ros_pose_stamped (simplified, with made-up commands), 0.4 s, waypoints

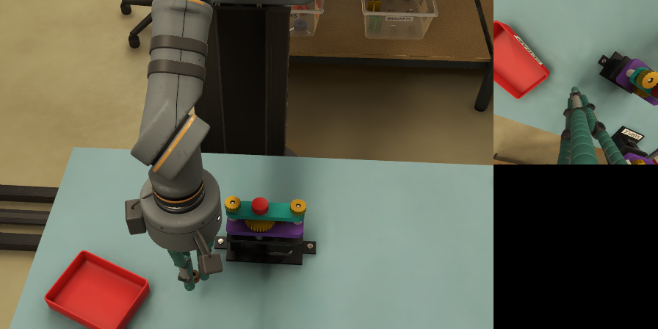R 697 8 63, -1 0 -100, -96 28 1, 15. Base. Camera 1155 142 857, -65 -7 -76, -8 100 -2
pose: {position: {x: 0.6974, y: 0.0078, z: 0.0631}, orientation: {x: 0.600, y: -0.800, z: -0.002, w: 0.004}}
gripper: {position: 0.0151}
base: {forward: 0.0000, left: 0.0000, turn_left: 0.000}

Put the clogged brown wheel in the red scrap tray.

pose: {position: {x: 0.6974, y: 0.0071, z: 0.0631}, orientation: {x: 0.600, y: -0.800, z: -0.002, w: 0.004}}
gripper: {position: 0.0096}
base: {forward: -0.0001, left: -0.1093, turn_left: -0.001}
